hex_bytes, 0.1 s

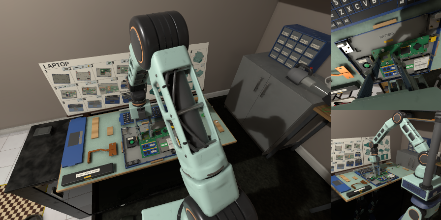R -103 635 439, 7 97 -25, 96 0 28, 41. Base. Camera 686, 0 72 69, 100 0 0

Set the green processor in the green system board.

80C86B796800800800BF8800800800
